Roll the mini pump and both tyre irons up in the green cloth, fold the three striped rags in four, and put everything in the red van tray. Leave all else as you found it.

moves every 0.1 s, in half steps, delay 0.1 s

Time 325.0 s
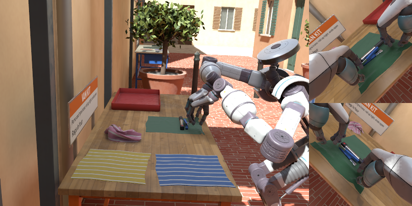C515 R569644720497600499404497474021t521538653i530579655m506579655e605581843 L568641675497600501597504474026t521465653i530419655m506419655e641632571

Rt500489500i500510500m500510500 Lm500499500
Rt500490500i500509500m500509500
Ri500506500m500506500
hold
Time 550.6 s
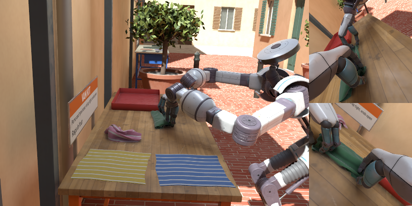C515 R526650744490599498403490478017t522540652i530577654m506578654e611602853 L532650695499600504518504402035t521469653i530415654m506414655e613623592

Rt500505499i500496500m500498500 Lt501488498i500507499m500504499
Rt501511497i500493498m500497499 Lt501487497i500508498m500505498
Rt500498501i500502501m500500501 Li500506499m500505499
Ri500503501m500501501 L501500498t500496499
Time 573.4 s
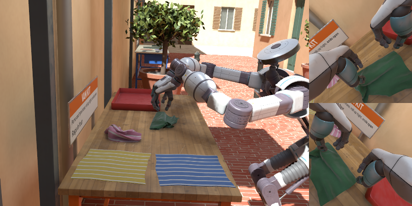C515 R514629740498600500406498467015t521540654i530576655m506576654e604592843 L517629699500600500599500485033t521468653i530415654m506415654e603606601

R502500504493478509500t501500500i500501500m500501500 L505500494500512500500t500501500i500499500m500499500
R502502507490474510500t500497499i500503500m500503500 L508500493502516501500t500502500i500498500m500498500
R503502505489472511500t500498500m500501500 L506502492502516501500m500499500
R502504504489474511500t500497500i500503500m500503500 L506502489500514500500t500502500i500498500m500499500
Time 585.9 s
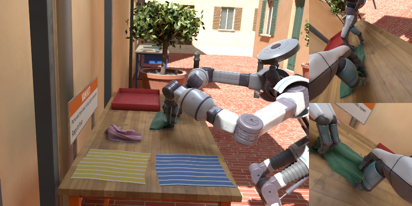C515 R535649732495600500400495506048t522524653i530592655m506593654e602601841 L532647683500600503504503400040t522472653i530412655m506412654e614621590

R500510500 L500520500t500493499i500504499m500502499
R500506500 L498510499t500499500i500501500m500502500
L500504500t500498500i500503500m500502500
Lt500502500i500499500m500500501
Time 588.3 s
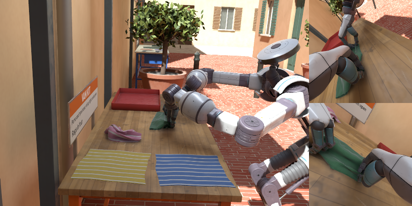C515 R533651733495600500400495506006t522548651i530573653m506576654e602602840 L532651683500600503504503400003t522451651i530429653m506425653e615623590

Lt500504501i500498501
Lt500503501
Lt500503501
Rt500495502 Lt500503501i500499501
Rt499496502m500498500 Lm500500501
Rt500497501m500499500 Lt500500501
Rt500503499i500496499m500497499 Lt500494498i500504498m500502499
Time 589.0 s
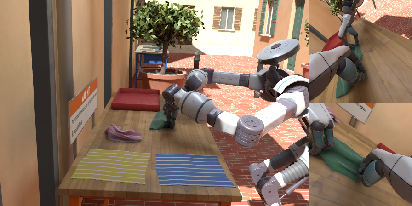C515 R533650733495600500400495506008t522546652i530574654m506575654e602602840 L532650683500600503504503400010t522456652i530426655m506425654e615623590

Rt501508497i500493498m500496498 Lt501488497i499508497m500504498
Rt501509497i500493498 Lt501488496i499508497m500505498
Rt501512496i499492497m500496498 Lt501487495i500508497m500505498
R500502500t501511496i499492497 Li500509497
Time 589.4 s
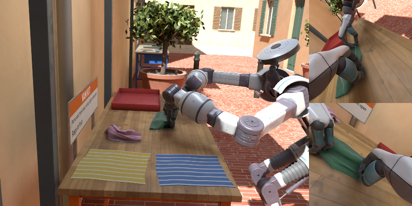C515 R533651733495600500400495506000t522551650i530570653m506570652e602602840 L532651683500600503504503400000t522449650i530430653m506430652e615623590

Rt501511496m500497499 Lt502488496
Rt501511496
Ri500491497 Lt502488496m500502500
Rt501512496 Li499510497
Rm500499500 Lt502488495
Ri500490497 Lt502487495i500511496m501503499
Rm501498500 Li500511496
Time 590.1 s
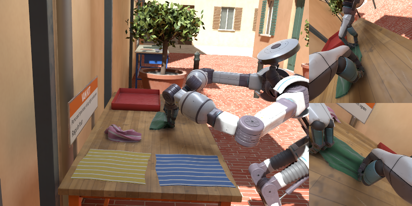C515 R533651733495600500400495506000t522552651i530570653m506567652e602602840 L532651683500600503504503400000t522448651i530430653m506432652e615623590

Rt501512495i500489496
Rm500498500
hold
Rt501513495
R500500500i499489496 L500498500
R500498500 L500496500
R500492500 L500492500
R500488500e498486496 L500488500
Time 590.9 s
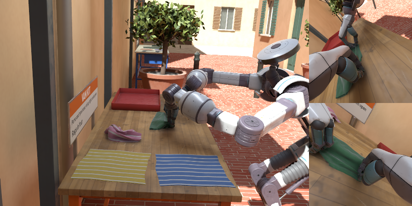C515 R533650733495600500400495506000t522552651i530570653m506566652e601602840 L532650683500600503504503400000t522448651i530430653m507432652e615622590

R500484500 L500482500
R497482500 L497480500
R497480500 L497480500
R497480500 L496480499
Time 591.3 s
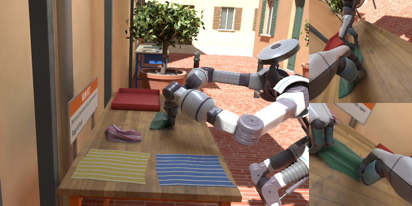C515 R533647733495600500400495506000t522552651i530570653m506566652e601599840 L532646683500600503504503400000t522448651i530430653m507432652e614621590

R493476502500498500500 L491474498
R489470504500496500500 L484470498
R484466508500496500500 L477466497
R480464510500496500500e502478501 L472464496
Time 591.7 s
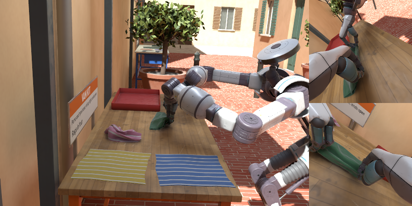C515 R531641733495600500400495504000t522553651i530570653m506566652e602597840 L529640683500600503504503400000t522448651i530430653m507432652e611618593

R477464510500496500500 L472464493e483476515
R475464509500496500500 L469468494e482474516
R475466509500496500500 L469468494
R474470510500496500500 L471472495
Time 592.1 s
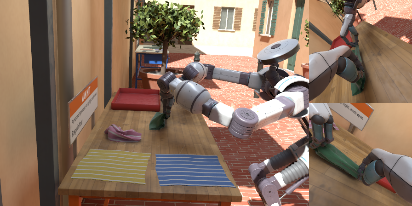C515 R526633735495600500400495501000t522553651i530570653m506566652e602593840 L522633682500600504504504400000t522448651i530430653m507431653e607613597

R473472509500496500500 L470472496
R473474509500496500500 L468476495
R473474509500496500500 L467476494
R470476509501496498500 L467478494
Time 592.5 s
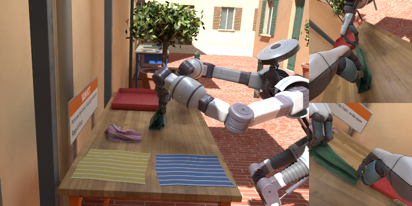C515 R520627736495600500400495498000t522553651i530570654m506566652e601591839 L516627681500600504504504400000t522448651i530430653m507428654e603610602

R467476510501496498500e496488492 L465478493
R469478511m500498499e498484493 L465480493
R474484510500498500500 L471486492
R481490508 L479492494
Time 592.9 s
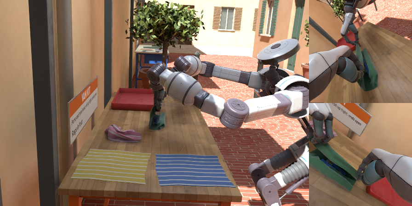C515 R514622738497600500400497495000t522553650i530570654m506566652e600588837 L509622681501600504503504400000t522448651i530430653m507424656e599606608

R489496507 L488496493
hold
hold
hold
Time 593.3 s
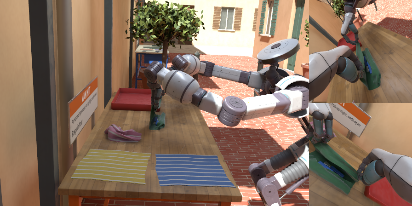C515 R512621738497600500400497494000t522553650i530570654m506566652e600588837 L507621681500600504503504400001t522448651i530430653m507423656e598605609

hold
R499502507
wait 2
Ri499488496
L499502494
R499500504 L500500497
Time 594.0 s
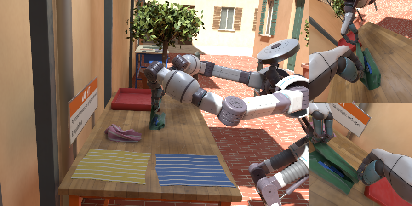C515 R512621738496600500400496494000t522553650i530571654m506566652e600588837 L507621681500600504503504400001t522448651i530430653m507423656e598605609

R499500502 L500498500
R501498498 L500494503
R501498496 L502490501
R501496496 L503486500
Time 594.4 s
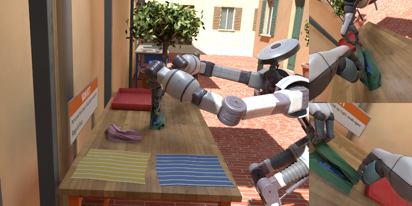C515 R512621737496600500400496495000t522553650i530570654m506566652e600588836 L507619682500600504504504400000t522448651i530430653m507427655e598605610

R501496498 L501486498
R502494501 L501484498
R502494501 L502482497
R502492501 L502482497
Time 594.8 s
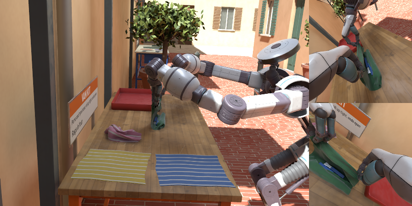C515 R512619737496600500400496495000t522553650i530570654m506566652e599587836 L507616682500600504504504400000t522448651i530430653m507428654e597603610

R502492501 L502482497
R502492501 L502482497
R503494502 L502486497e501486496
hold
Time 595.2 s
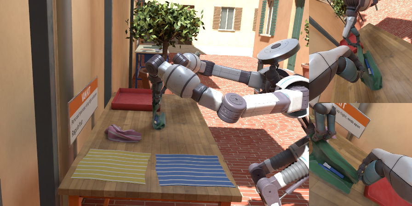C515 R512617737496600500400496495000t522553650i530570654m506566652e599587836 L508612682500600504504504400000t522448651i530430653m507428654e597601610

L500498497
L500498497
hold
hold
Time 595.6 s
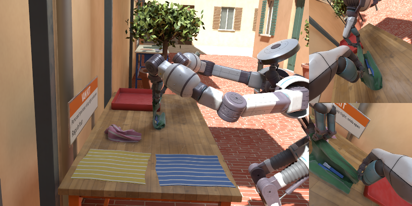C515 R512617737496600500400496495000t522553650i530570654m506566652e599587836 L508612682500600503504503400000t522448651i530430653m507428654e597600610

hold
hold
R504502501 L505500497
R510502500 L512500497
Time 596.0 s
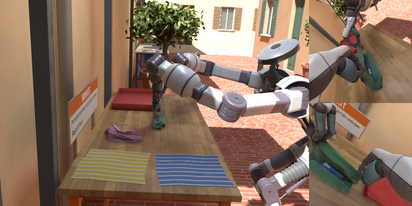C515 R513617737496600500400496495000t522553650i530570654m506566652e599587836 L508612682500600503504503400000t522448651i530430653m507428654e597600610

R517502501 L521500499
R523502500e507496511 L526500500
R524502501e507496511 L528500499
R524502501e507496511 L531500499
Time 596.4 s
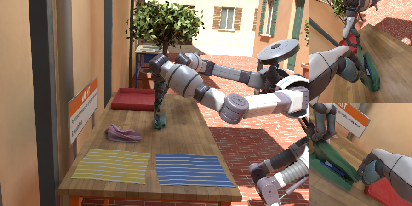C515 R517617736496600500400496495000t522553650i530570654m506566652e601586838 L513612682500600503504503400000t522448651i530430653m507429654e600602606

R524504499 L528502499
R523504500 L527502498
R523504500 L528502499
R523506500 L528504499
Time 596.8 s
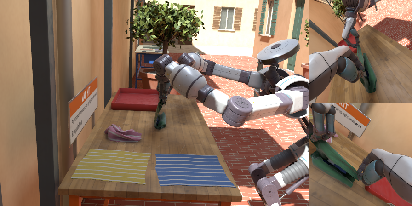C515 R522618736496600500400496495000t522553650i530570654m506566652e602586840 L519612682500600503504503400000t522448651i530430653m507429654e603604601

R524508499t502513495 L528508499
R523508500 L527512498
R521510499 L527512498
R520510500 L527512498e519506476
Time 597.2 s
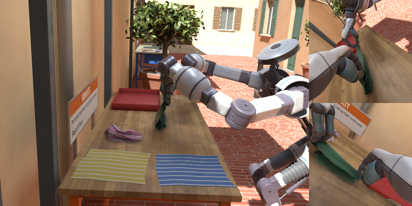C515 R527619736496600500400496495000t522553651i530570654m506566652e603587841 L525614682500600503504503400000t522448651i530430653m507430653e606606597

R517508501 L521512499
R511506499i500487495 L514510498
R506504499 L508506499500500500500
hold
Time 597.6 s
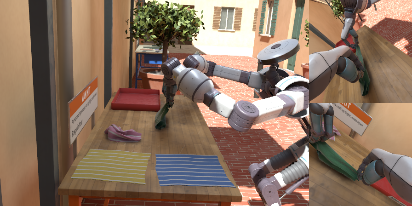C515 R529621736496600500400496495000t522553651i530570654m506566652e603588842 L528616682500600503504503400000t522448651i530430653m507431653e608607595

hold
hold
R506504499 L507504498
R513508500e505496507 L514510498
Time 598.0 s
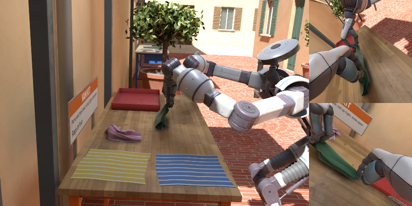C515 R530621736496600500400496495000t523553651i530570654m506566652e603588842 L529616682500600503504503400000t522448651i530430653m507431653e608607594

R517514501 L521518499
R522518502 L527522501
R524524501 L527524501
R522522502 L526526500
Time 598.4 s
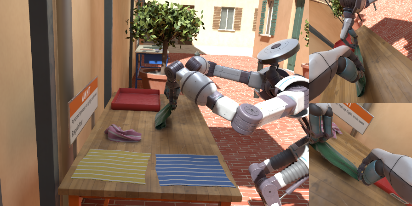C515 R534625736496600500400496495000t523553651i530570654m506566652e605589844 L534621682500600503504503400000t522448651i530430653m507431653e612610590

R520524500 L523526500
R520524500 L521528499
R520524500 L518530499
R517524501 L518530499
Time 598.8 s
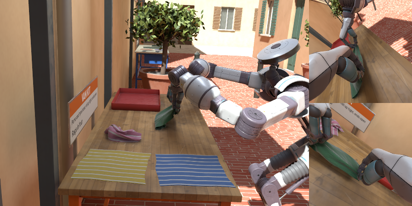C515 R539630736496600500400496495000t523553651i530570654m506566652e606592846 L539627682500600503504503400000t522448651i530430653m507431653e616614587

R516526500e503506505 L517530501
R516528500 L516532500e517510485
R514528501 L514534498e516508487
R514528501 L511536499
